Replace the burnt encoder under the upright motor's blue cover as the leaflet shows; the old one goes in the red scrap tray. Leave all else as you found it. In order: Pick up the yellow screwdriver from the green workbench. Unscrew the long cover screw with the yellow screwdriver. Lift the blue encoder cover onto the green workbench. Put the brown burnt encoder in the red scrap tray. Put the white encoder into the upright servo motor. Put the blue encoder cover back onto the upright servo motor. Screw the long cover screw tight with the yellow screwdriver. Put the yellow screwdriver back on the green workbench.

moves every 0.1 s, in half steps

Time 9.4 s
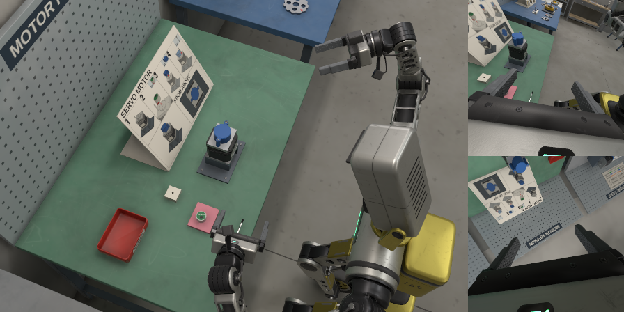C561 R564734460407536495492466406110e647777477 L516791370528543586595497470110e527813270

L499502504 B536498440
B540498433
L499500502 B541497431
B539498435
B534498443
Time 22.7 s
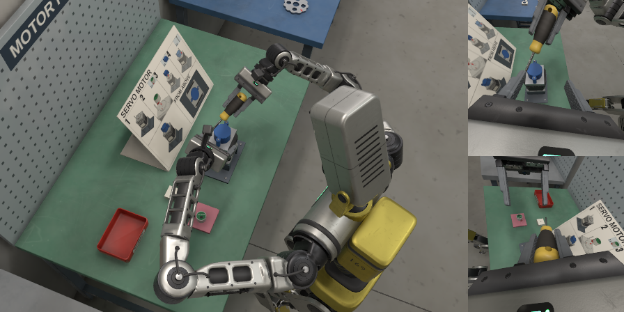C561 R505786452438561451422458547033e600797484 L499792429532560573586514451078e475759316

R494470521529516450500 L474556518468478531500
R494470521529516450500 L475562530473484523500
R494470521531516451500 L483566545483498508500
R496468520531516451500 L492560556500512485500
R496468520530516452500e445388451 L501550556511520470500
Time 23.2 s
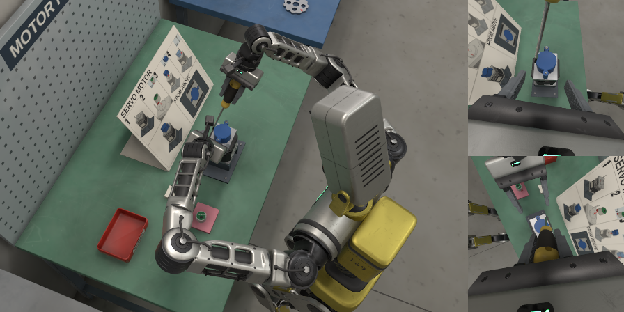C561 R504778458470593480416484552033e581770479 L495808440527571565587512451078e475754332

R496468520528516452500e453382439 L503536549516522465500
R501474519527514458500e457400434 L506522537516518471500
R500492515522510467500e462438443 L504514524512512480500
R501510511515508477500e477470464 L502508513507508490500
R500524506e495490490 L502504507504504495500
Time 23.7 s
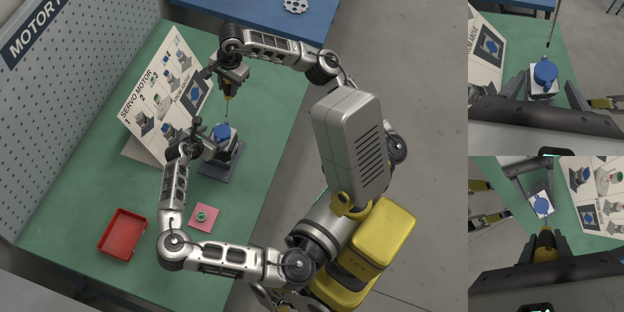C561 R504776462500600500419500559033e571749465 L496813447548558566581500441078e472774339

R499524502e503496503
R500514500500500500500e508494502
hold
L498500499
R500500500
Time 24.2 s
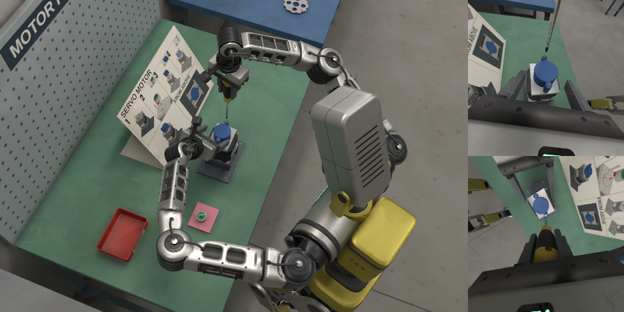C561 R504779462500600500419500559033e572748465 L496813447548557566581500441078e472774339

hold
hold
hold
R499510498
R497520495e505500504
R499524498e507496504
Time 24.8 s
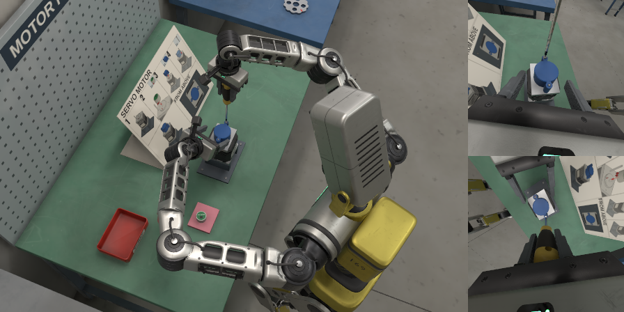C561 R504781462500600500419500559033e572748466 L496813447548557566581500441078e472775339

R501520498500492500500
R501512498500450500500
R500510500500406500500
R500510500500384500500
R500510500500378500500
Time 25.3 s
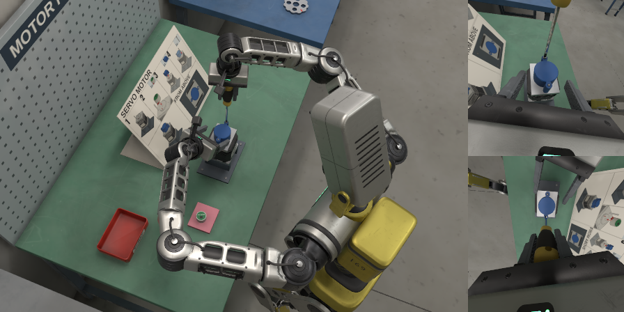C561 R504783461500600500400500495033e573749467 L496813447548557566581500441078e472774339

R499508502500378500500e504496501
R499508502500378500500e504494501
R499508502500378500500
R499508502500378500500
R499508502500378500500e501502502
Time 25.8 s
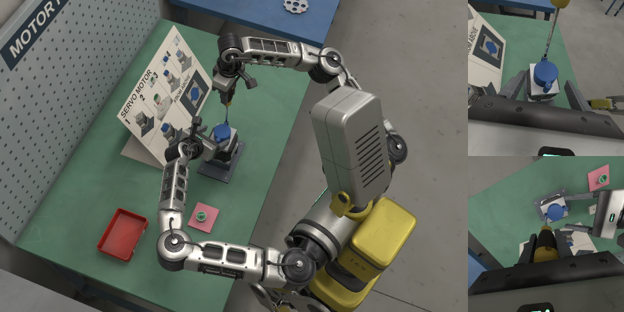C561 R505783461500600500460500408033e573749467 L496813447548557566581500441078e472774339

R499508502500378500500e504498501
R498508501500378500500e499502502
R497506503500378500500
R498508501498378499500
R498508501498378499500e502500501
